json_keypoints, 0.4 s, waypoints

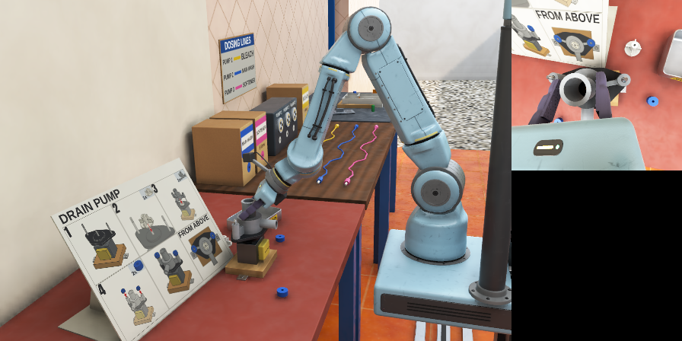R 507 128 153, 74 15 -66, 19 -98 0, 52. Base. Camera 51 1283 643, 33 -89 -30, -94 -33 -5
{"arm": {"points": [418.8, 110.3, 232.4, 500.3, 163.2, 153.4, 514.4, 92.6, 153.4]}, "base": [0.0, 0.0, 0.000]}

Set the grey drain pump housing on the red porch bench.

{"arm": {"points": [417.9, 115.3, 232.4, 504.1, 144.8, 153.4, 508.9, 120.8, 153.4]}, "base": [0.1, 0.0, 0.000]}
